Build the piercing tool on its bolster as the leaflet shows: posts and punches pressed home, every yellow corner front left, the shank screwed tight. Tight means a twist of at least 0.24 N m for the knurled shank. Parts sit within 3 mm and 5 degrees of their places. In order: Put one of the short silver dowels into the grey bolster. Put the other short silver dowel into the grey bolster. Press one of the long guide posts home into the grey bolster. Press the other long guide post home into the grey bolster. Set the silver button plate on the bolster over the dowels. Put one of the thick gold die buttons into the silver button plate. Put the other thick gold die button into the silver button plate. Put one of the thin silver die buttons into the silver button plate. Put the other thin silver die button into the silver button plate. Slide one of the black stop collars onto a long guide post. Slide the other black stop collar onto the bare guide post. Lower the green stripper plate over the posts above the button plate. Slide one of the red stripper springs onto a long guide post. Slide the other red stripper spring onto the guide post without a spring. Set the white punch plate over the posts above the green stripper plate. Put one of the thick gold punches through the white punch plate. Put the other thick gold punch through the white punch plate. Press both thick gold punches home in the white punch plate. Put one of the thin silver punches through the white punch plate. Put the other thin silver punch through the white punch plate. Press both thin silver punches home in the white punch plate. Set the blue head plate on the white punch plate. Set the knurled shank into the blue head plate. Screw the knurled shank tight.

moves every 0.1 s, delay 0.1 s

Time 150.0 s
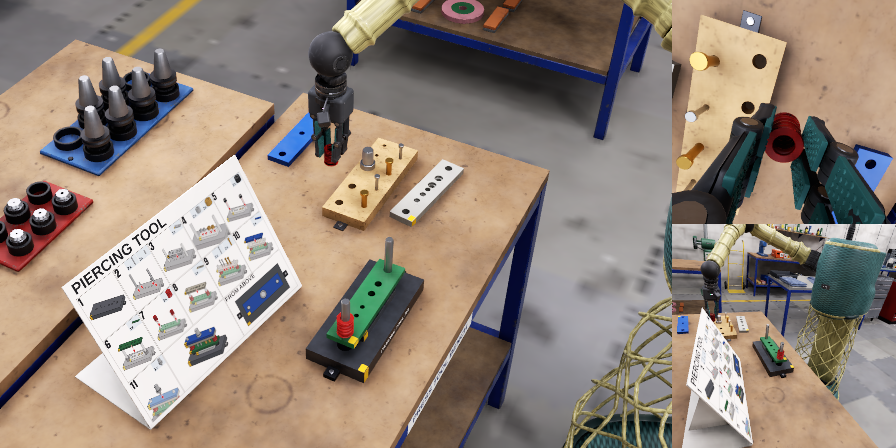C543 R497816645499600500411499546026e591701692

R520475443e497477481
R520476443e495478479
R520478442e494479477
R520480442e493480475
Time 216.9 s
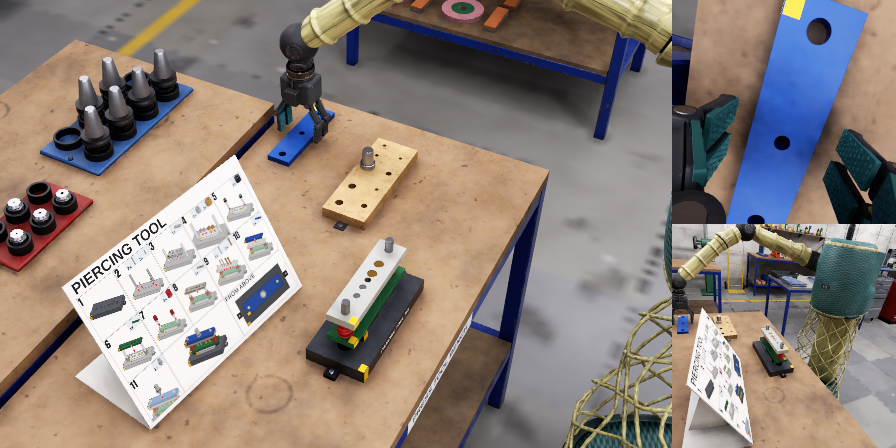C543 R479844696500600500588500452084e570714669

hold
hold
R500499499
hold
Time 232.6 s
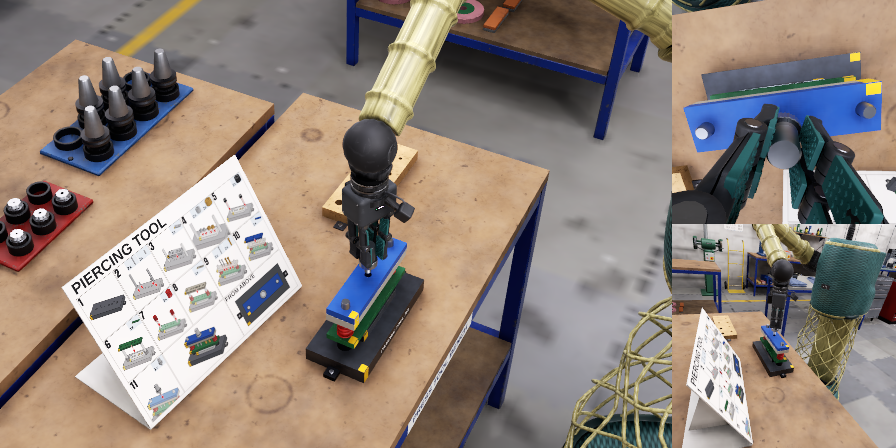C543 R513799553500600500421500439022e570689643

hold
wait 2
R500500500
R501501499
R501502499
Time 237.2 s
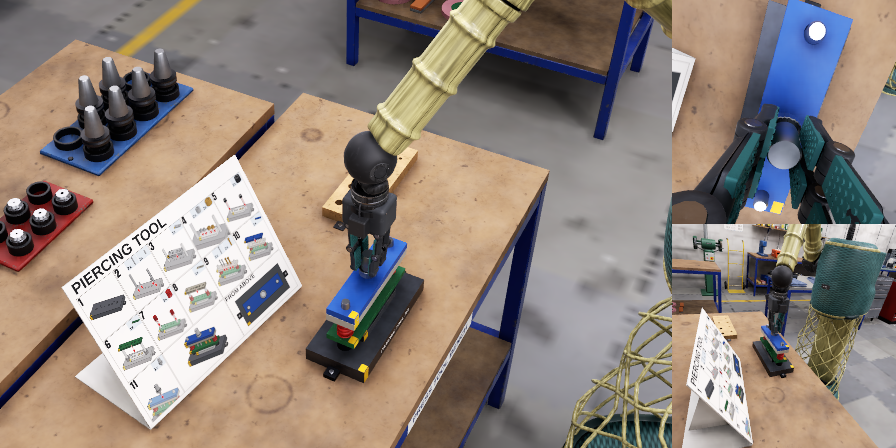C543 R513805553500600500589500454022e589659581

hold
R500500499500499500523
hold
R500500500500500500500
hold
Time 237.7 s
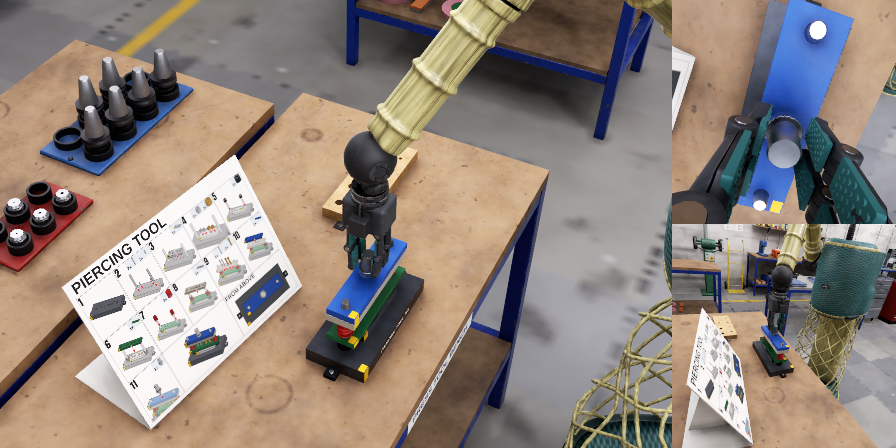C543 R513805553500600500589500454045e589660581

R500501500500486500500
R500503499500462500500
R500505500499446500500e484507539
R500506500499441500500e483510545
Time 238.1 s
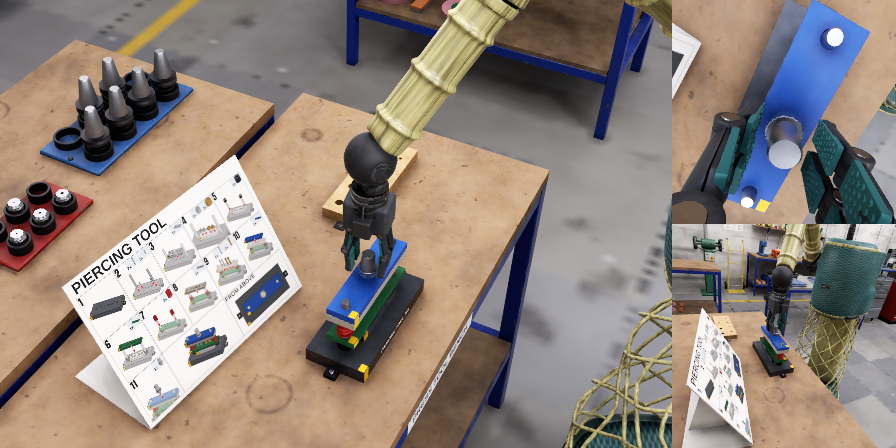C543 R513806552500600501599500489045e585661590

R500505501499441500500e484513543
R501504500500441500500e484515541
R500504499500441500500e484517541
R500504500500441500500e485520539
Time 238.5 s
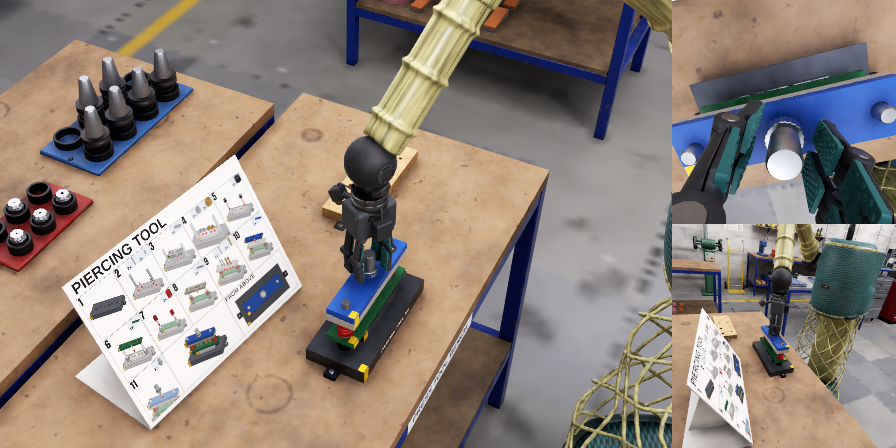C543 R513807552500600500578500563045e580665604

R500504500500441500500e486521538
R500502500499441500500
R501500500499441499500
R501500500500441500500e490524532
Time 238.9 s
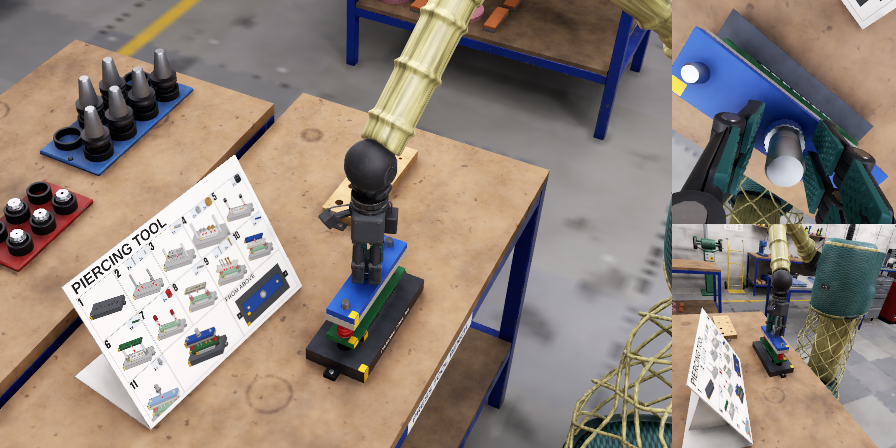C543 R513809552500600500499500600045e574674621

R500501500500441500500
R500501500500442500500
R500500499500444500500e492523524
R501500499500446500500
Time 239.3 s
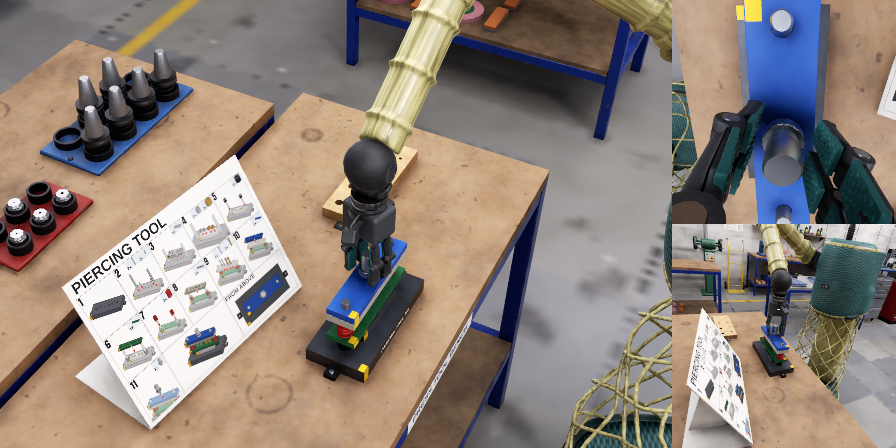C543 R513809553500600500422500562045e570684633

R501501500499446499500e494523520
R500500500499446499500
R500500500500446500500e495521516
R501500499500446500500
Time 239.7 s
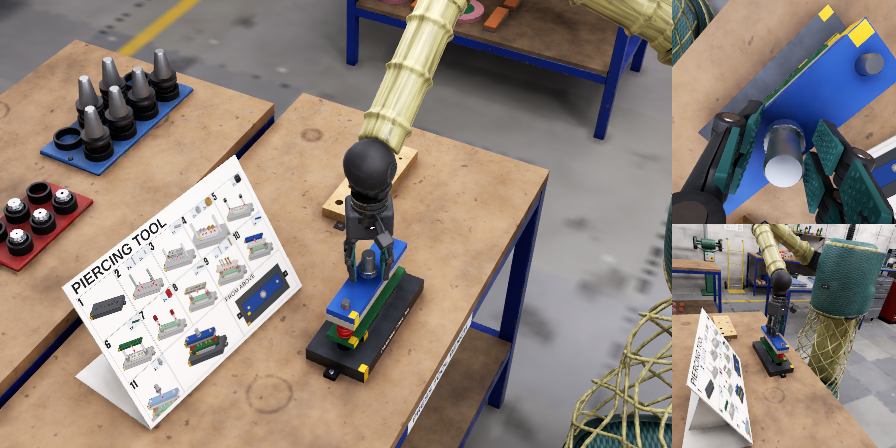C543 R513809553500600500403500475045e567696644

R501501499499446500500e496519513
R500500500499447500500e497518513
R500500500500448500500
R500500500500448500500e497516508
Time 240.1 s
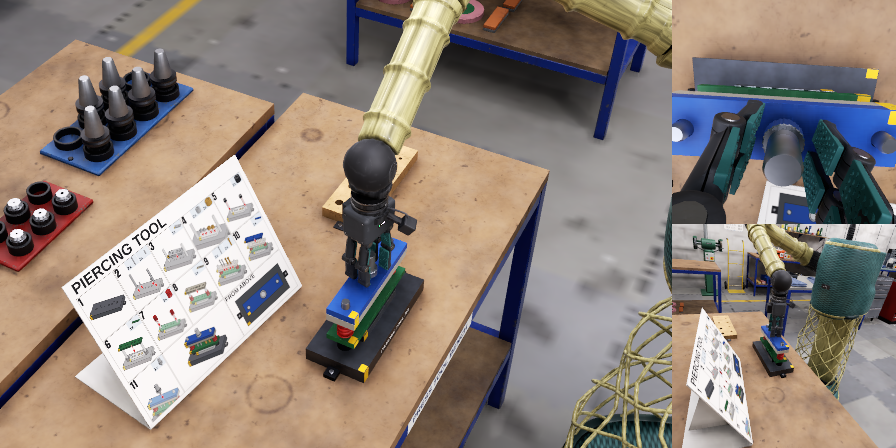C543 R513809552500600500443500418045e566702648

R501500499500448500500
R500500500499455500500e498514508
R500500500499474500500
R500501500500492500500
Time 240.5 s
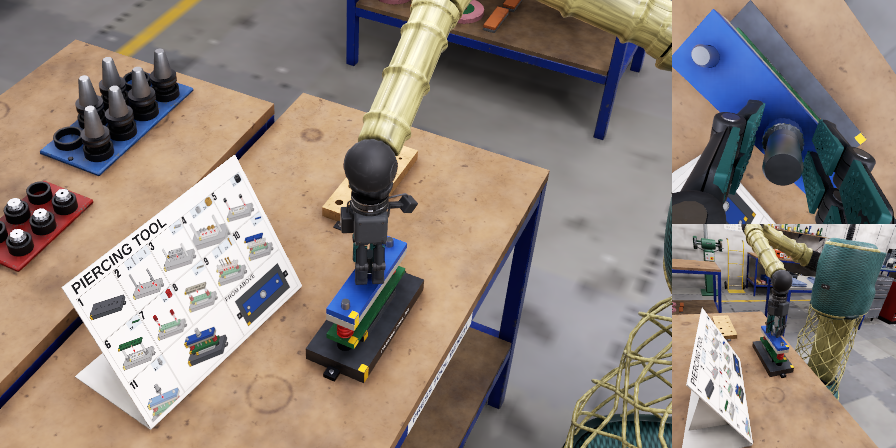C543 R513809552500600500518500402045e565708652

hold
hold
R501499500500500500460
R501500500500500500460
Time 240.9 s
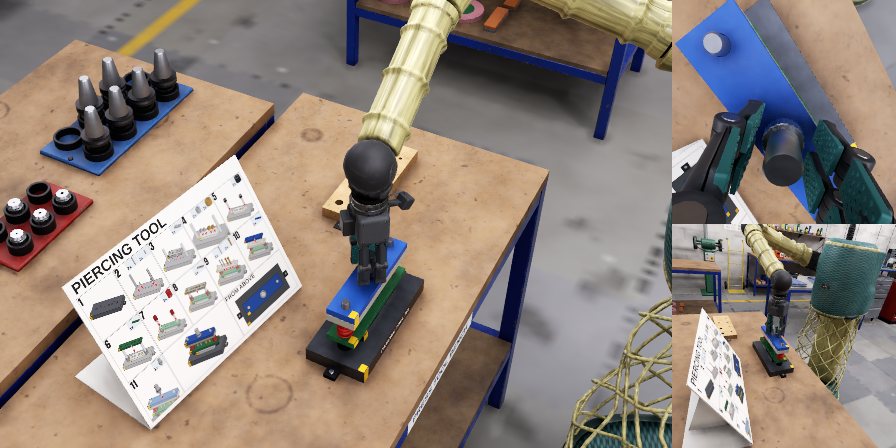C543 R513809552500600500521500402045e565708652

R500500500500500500460
R500500499500500500490
R500500499500507500490
R500500499500526500490e500495495
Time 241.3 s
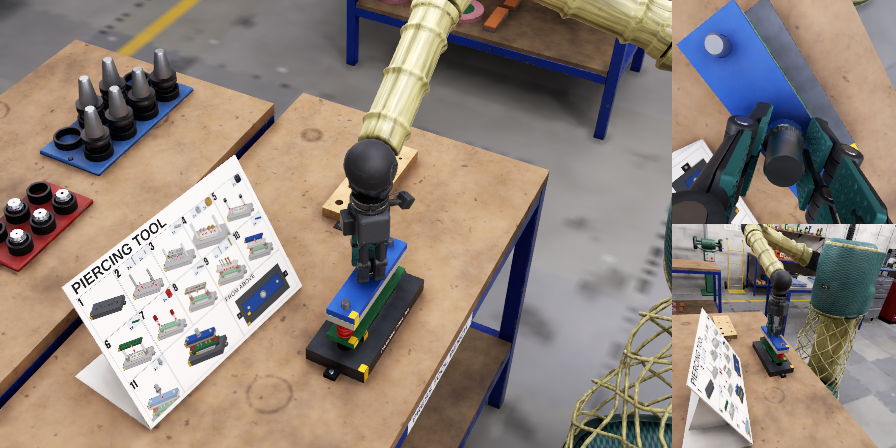C543 R513809553500600500520500402032e565708652

R500500499500543500500
R500500499501551500500e502487492
R500500499501552500500
R500500499501553500500e503484490
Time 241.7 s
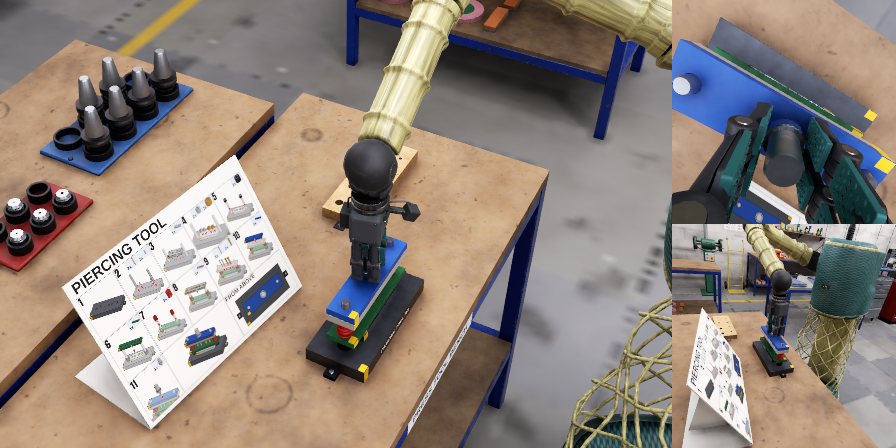C543 R513809552500600500457500410032e566702649

R500500500501553500500
R500500500501554500500e504480487
R500500500501554500500e503481485
R500500500501554500500
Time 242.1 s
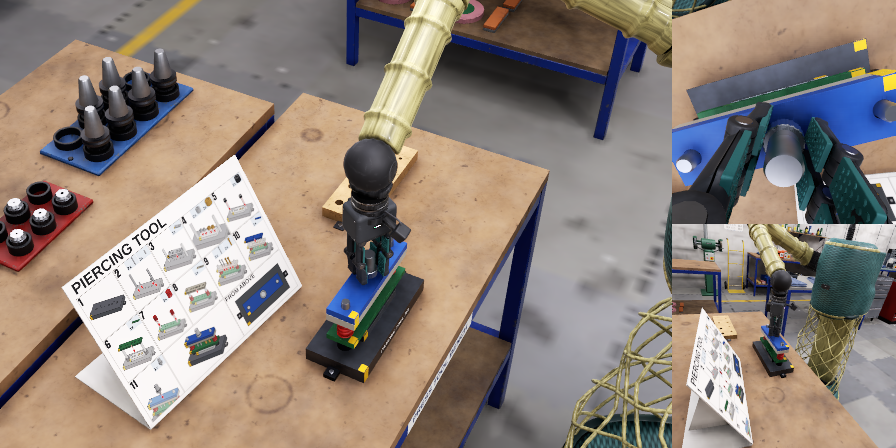C543 R513809552500600499405500468032e567695643

R500500500501554500500e505480482
R500499499501555500500
R500499500501555499500e506479479
R500499500501556499500e506479477
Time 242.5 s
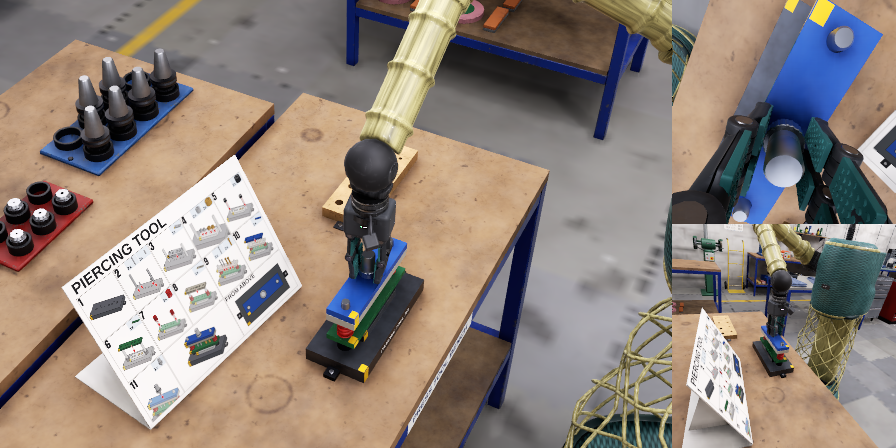C543 R513809552500600499408500538032e569688638

R500499499501557500500e507478475
R500499499501558500500
R500499499501558500500
R500499499501558500500e511478467
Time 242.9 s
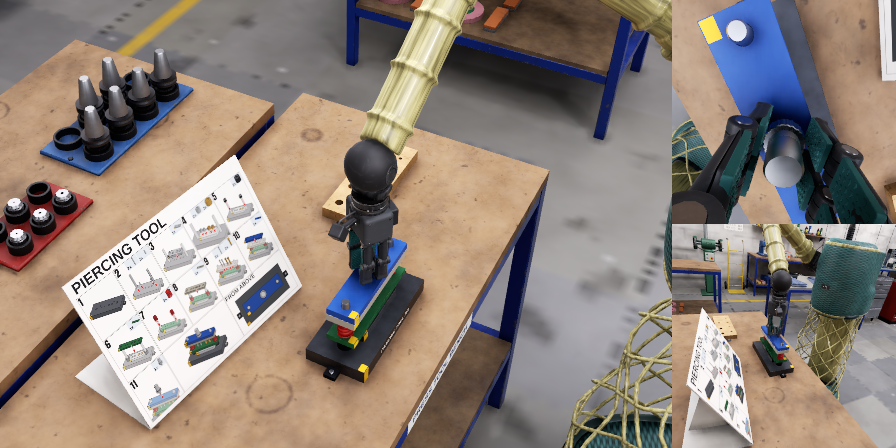C543 R513809552500600500468500595032e572678627

R500499499501559500500
R500499499501560500500e512480462
R500499499501560500500
R500498499501559500500e514483458
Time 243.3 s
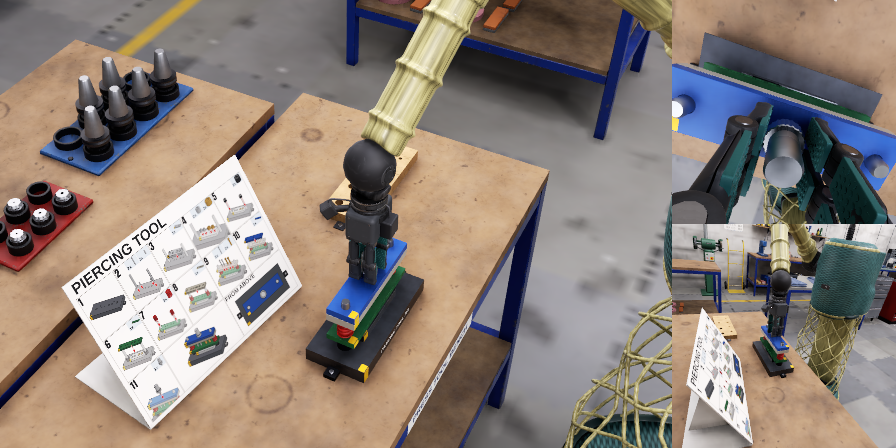C543 R513809553500600499563500578032e578668608

R500498499501559500500e514486457
R500498498501559500500
R500498498501559500500e514491456
R500498498501558500500
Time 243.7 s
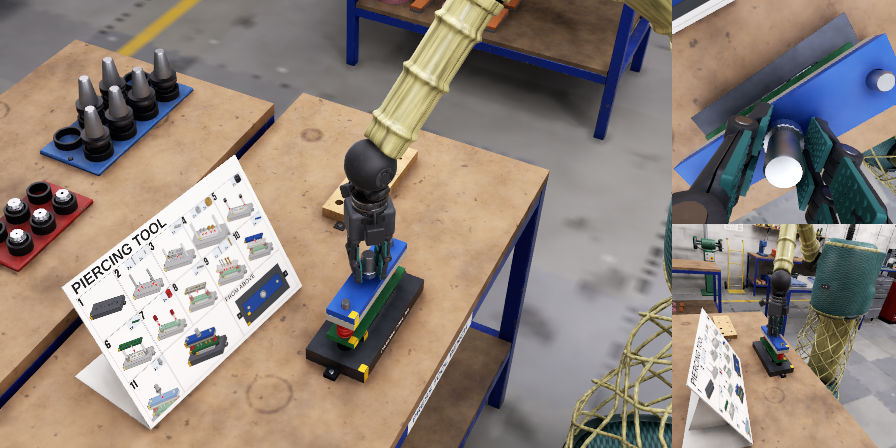C543 R513809553500600499599500510032e583663594

R499498498501539500500
R499498498501516500500
hold
hold
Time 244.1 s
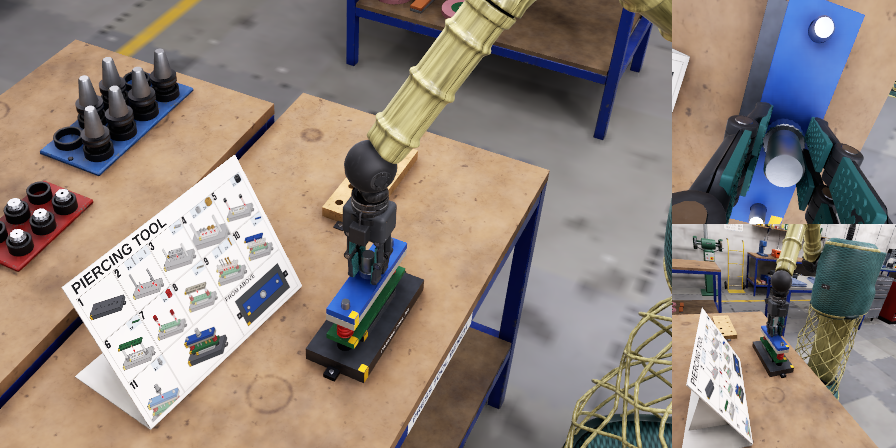C543 R513809553500600501589500454032e587662581

R500500500500500500500
hold
hold
hold
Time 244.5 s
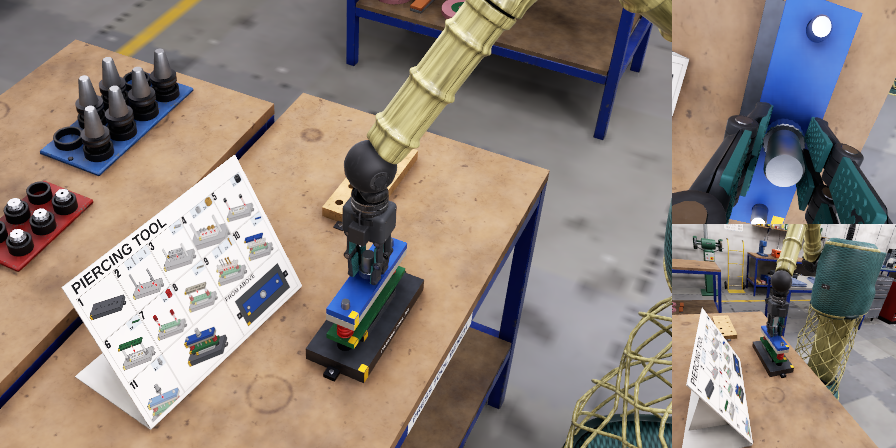C543 R513809553500600500588500453032e587662581

R500500500500500500500
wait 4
R500500500500500500513
hold
hold
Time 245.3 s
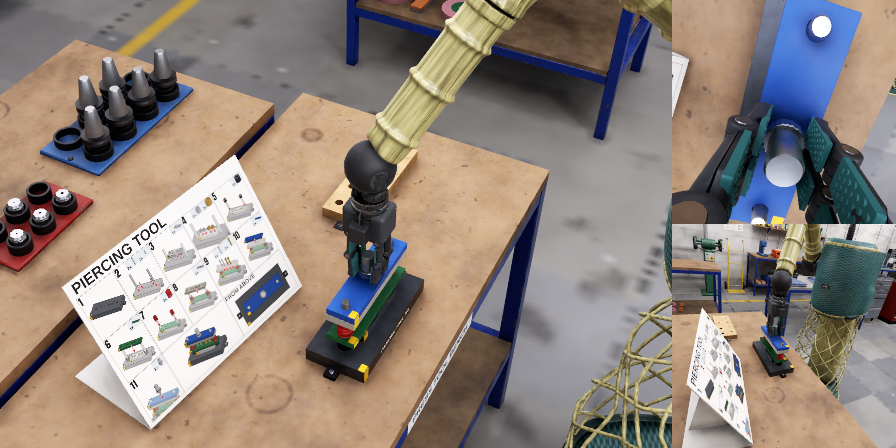C543 R513810553500600500588500453043e587662581

hold
R500499499500488500500
R500499499499465500500
R500499500499448500500e488503538
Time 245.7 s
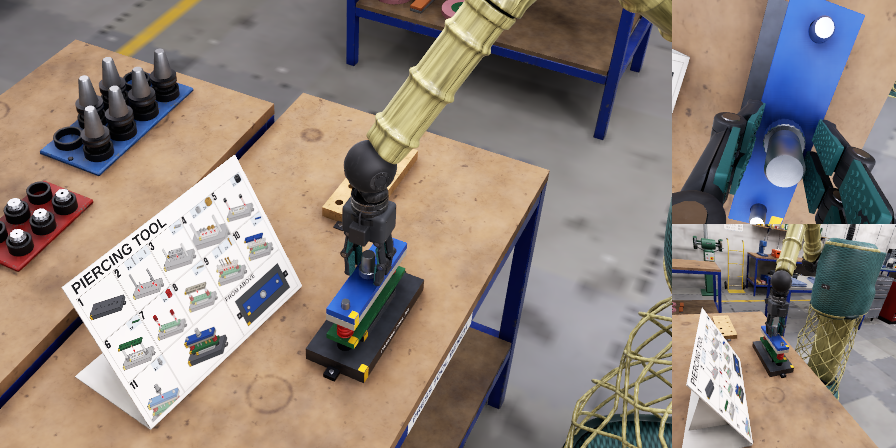C543 R513809553500600501591500459045e587662582

R500499500500442500500
R500500500500441500500e486510542
R500500499500441500500
R500500500499441500500e486515543
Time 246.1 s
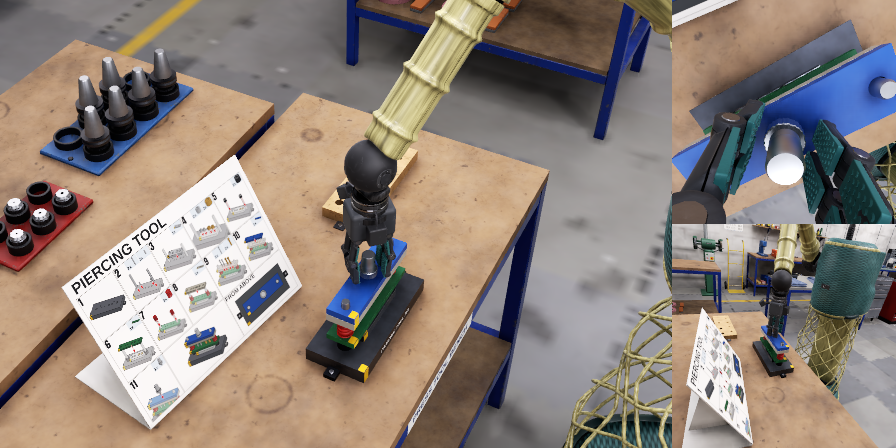C543 R513809552500600500592500540045e581665599

R500500501499441500500
R500501501500441500500e487520540
R501501499500441499500
R500500499500441499500e488523536
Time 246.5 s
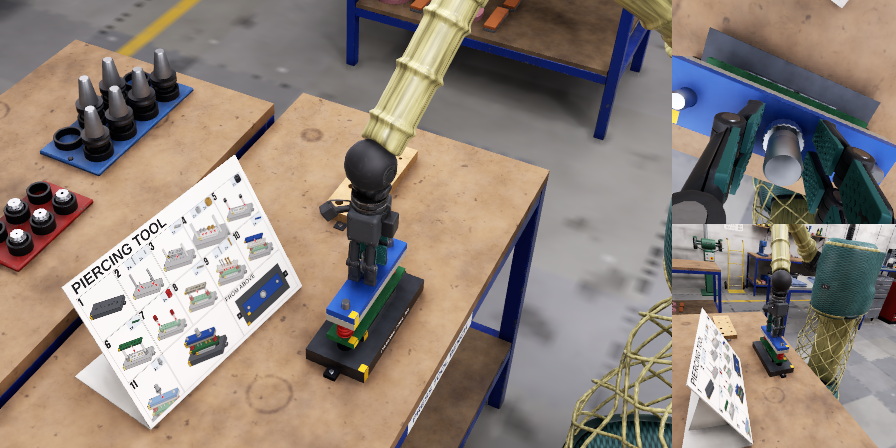C543 R513809553500600500526500597045e576672616

R500500500500442500500
R501500500499444500500e491523529
R501500500499444500500
R500500500500443500500e493524525
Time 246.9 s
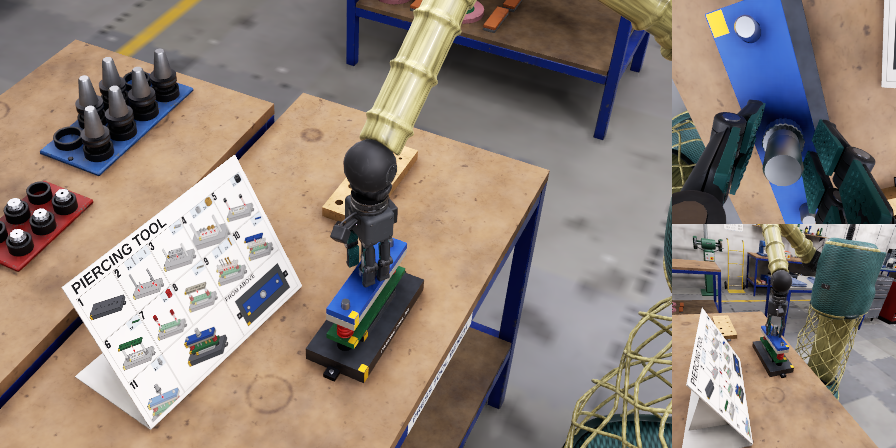C543 R513809552500600500434500575045e570684633

R500501500500444500500
R501501499500446500500e494522520
R500500499499446500500
R500500500500446500500e495521516
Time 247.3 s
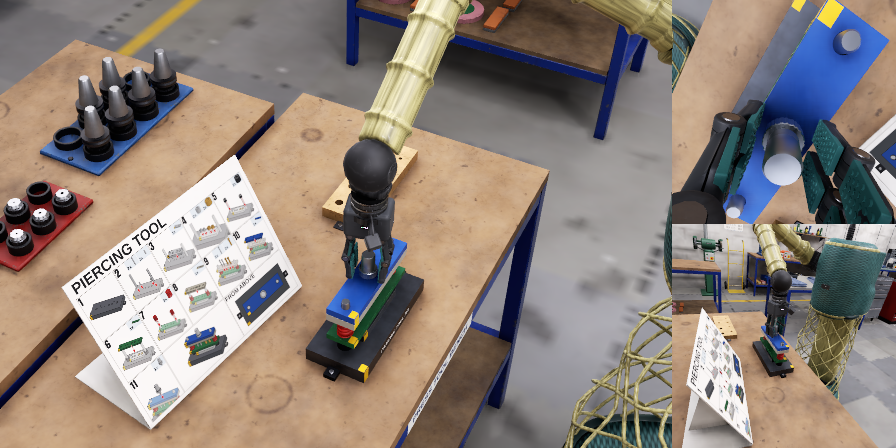C543 R513809552500600500400500501045e568693642

R500501500500446500500
R501501499500446499500e496519513
R501500500500447499500
R500500500499447500500e497517511
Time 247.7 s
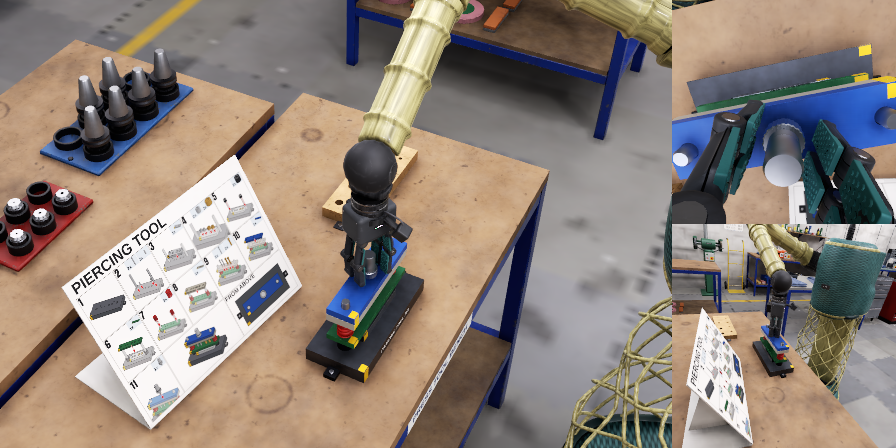C543 R513809552500600500431500428045e566701648

R500500499499448500500
R500500500500449500500e498516510
R500499499500451500500
R501501500500468500500
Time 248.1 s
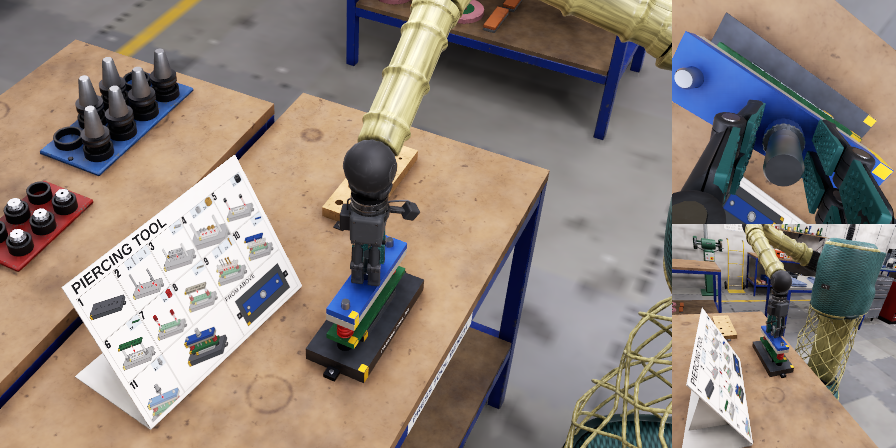C543 R513809552500600500492500400045e565707651

R501500500500488500500
hold
hold
R500500500500500500460
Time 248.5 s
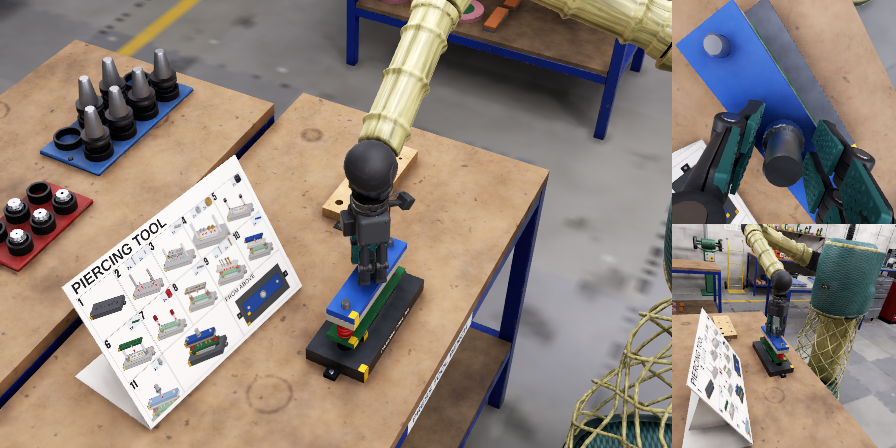C543 R513809552500600500521500402045e565708652

R500500500500500500460
R500500500500500500460
R500500500500500500468
R500500500500503500500
